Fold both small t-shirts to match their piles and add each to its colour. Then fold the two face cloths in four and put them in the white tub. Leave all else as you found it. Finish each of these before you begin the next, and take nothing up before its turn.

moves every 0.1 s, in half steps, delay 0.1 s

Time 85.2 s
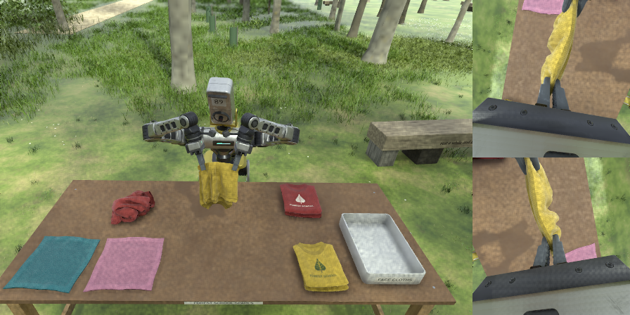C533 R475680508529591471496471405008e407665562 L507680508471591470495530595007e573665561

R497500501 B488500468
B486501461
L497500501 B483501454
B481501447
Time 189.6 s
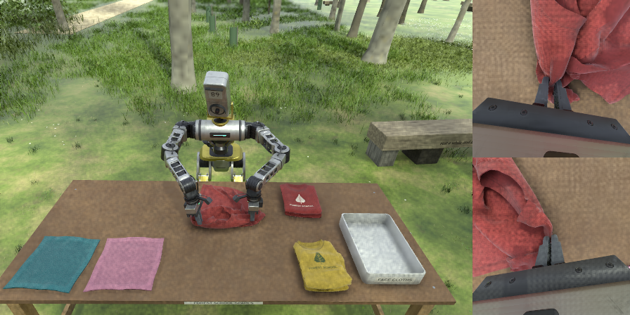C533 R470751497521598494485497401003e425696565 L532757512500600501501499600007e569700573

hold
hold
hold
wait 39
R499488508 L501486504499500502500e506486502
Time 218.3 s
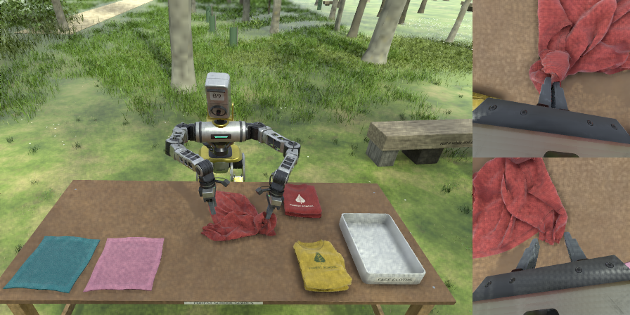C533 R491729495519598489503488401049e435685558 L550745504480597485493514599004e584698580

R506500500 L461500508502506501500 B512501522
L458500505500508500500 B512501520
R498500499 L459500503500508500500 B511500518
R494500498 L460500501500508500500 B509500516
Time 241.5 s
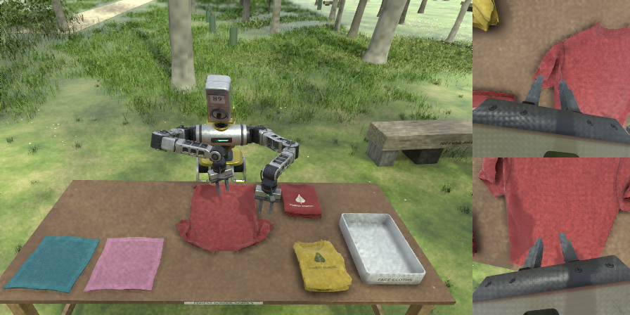C533 R499731535514599494406511466033e421672554 L545733498496600493401496511032e579689566

R558512580508518501500 L513514523506468500500
R557518578508516501500 L511518523507468498500
R557522578506516502500 L511522523505468497500
R557526578505516504500 L511526523505470497500
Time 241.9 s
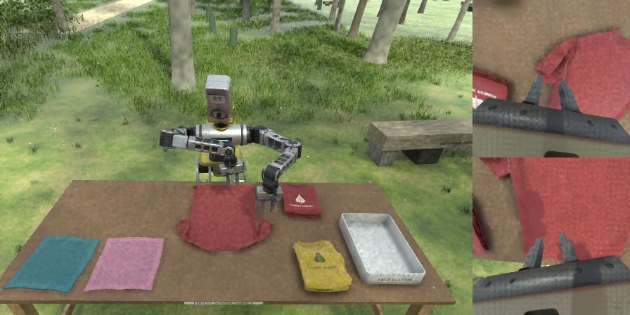C533 R513736554512599498403511480033e433670554 L548737504498600497401498484032e583690568

R557530576504516506500e576490512 L510528520505470497500
R557536569506516506500e580498514 L508534520505468497500
R555544564504516506500e582508514 L506540519503468499500
R550558552504514508500e582518514 L506552515503468499500
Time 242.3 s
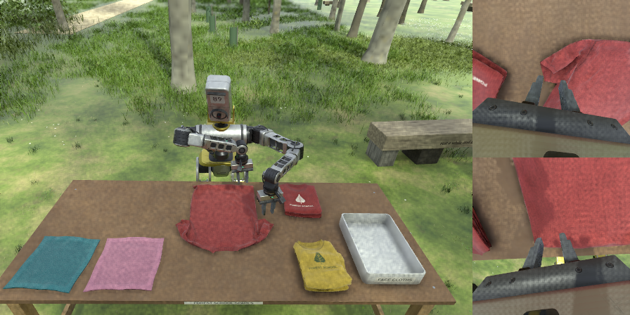C533 R525744568507600500401507492033e450670557 L550745508500600500408500461032e586693570

R544568540501512511500e579526515 L503560509500470500500
R530560525501508509500 L500556506500478500500
R515546511500506506500 L501542504500486500500
R506524502 L497522501
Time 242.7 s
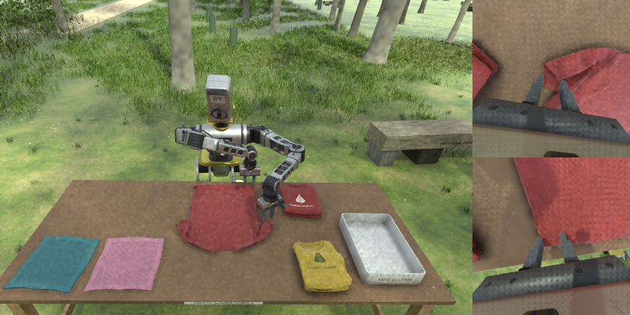C533 R530755573501600501400501498033e463675559 L550755509500600500414500449032e588698570

R502508501 L500508500
R500500500
hold
R500502500
R500508500 L500508500
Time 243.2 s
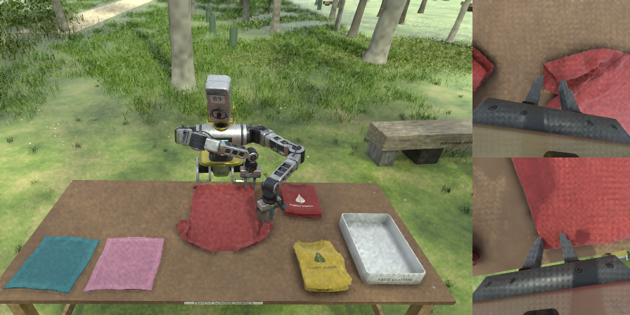C533 R530756573500600500400500498033e464676559 L550756509500600500414500448032e588698571

R500518500 L500518500
R500522500 L500526500
R500522500 L500524500
R500514500 L500516500
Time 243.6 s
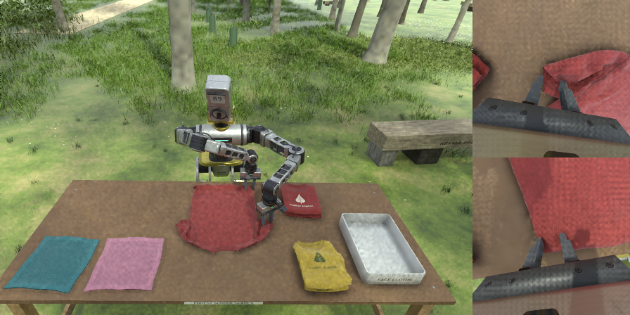C533 R530761573500600500400500498033e465678559 L550761509500600500414500448032e588700570

R500510500 L500510500
R500508500 L500508500
R500508500 L500510500500500500503
R500508500 L500510500502500501503
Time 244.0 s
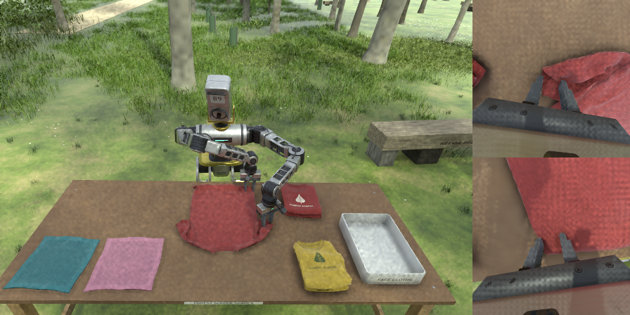C533 R530762573500600500400500498033e465678559 L550761509500600499414499448035e588701570

R500510500
R500508500 L500508500503500499497
hold
hold
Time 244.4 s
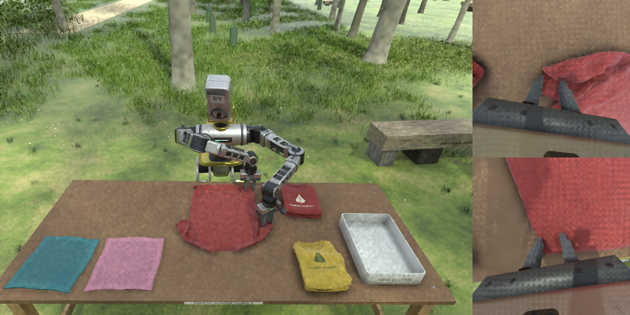C533 R530762573500600500400500498033e465679559 L550761509500600500414500448032e588701570

R498506499500500500490 L502510501500500500492
R496506501500500500490 L498510499
R494506500500500500494 L498508499503500499493
R492506499 L494508498
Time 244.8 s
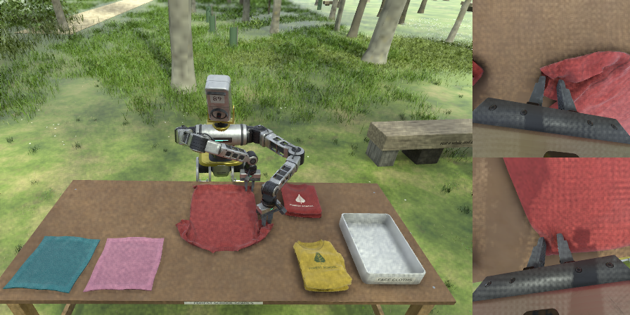C533 R529762573500600500400500499017e465678559 L549761508499600500414499448017e587701570

R492508499500500500492 L494510498503500499493
R490508499 L493510496
R490508499500500500495 L493508496500500500495
R488506498500500500495 L491508495500500500495
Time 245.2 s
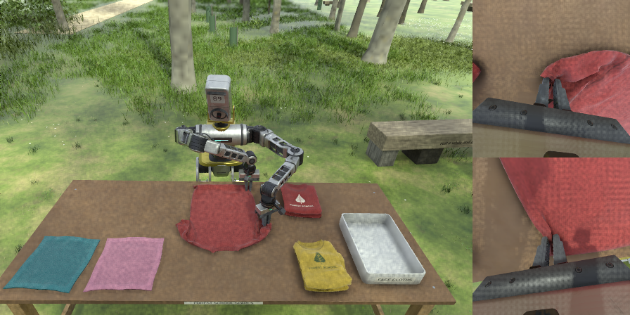C533 R528762573501600500400501498004e463678558 L548761508500600499414499448004e586701569

R487506500 L491508495
L494510498
hold
R496508499499500502490 L499508502
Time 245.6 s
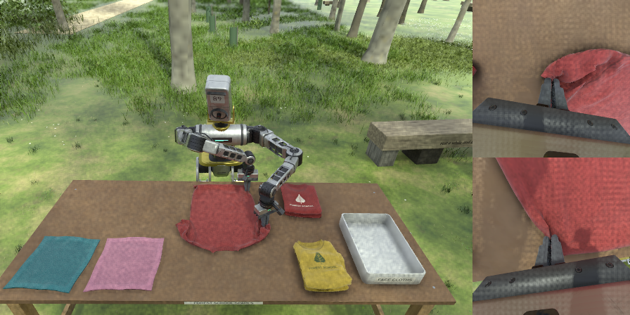C533 R527762573501600500400501499003e462677558 L547761507500600499414499448004e585701568

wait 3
R496500499501498496500 L496492501503506497500
R494494500501498492500 L491474501504514495500
R492484499501498484500 L484454499502520494500
R490476499501498479500 L475440498502526492500
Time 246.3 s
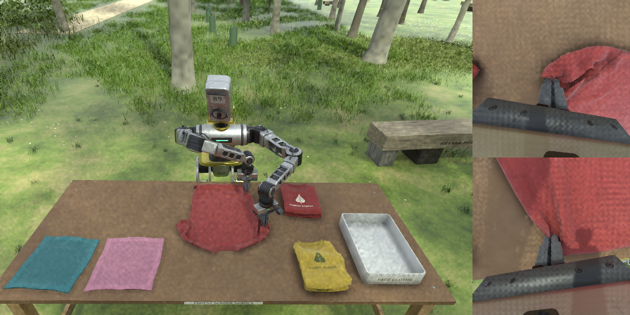C533 R526761573505600500400505498003e458676557 L545758507502600501411502454004e583698567

R486476498501500479500 L463440498503528490500
R484478499501500479500 L454446498503526490500
R483482501501500479500 L448456500502524492500
R481484500502500480500 L441464500502524492500
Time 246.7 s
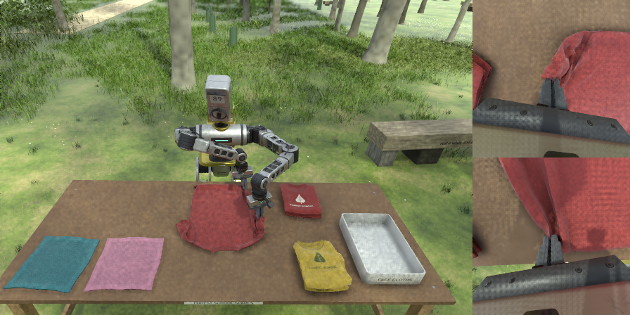C533 R523756572520598501402520497003e447673555 L537746507509600501404509472004e575692563

R479488499502500480500 L435472498502524492500
R477492499500500481500 L434478497504524493500
R477494499500500481500 L432488497504524493500
R477498499502500482500 L431496498502524492500
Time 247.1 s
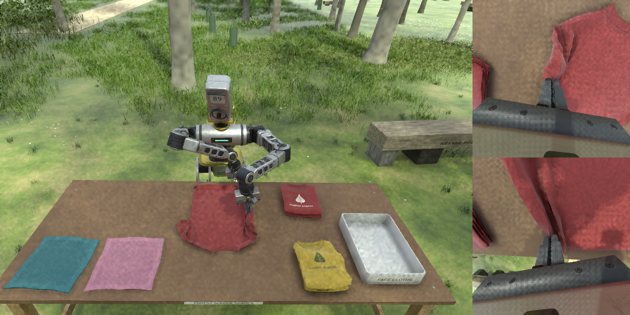C533 R519753572534594501406534497003e435672554 L524740507514599502402514489004e562689559

R475500498502500480500 L431504498502524492500
R477502499501500479500 L432510497504524493500
R477506499501500479500 L432520497504524493500
R479508499501500479500 L435526500505524491500
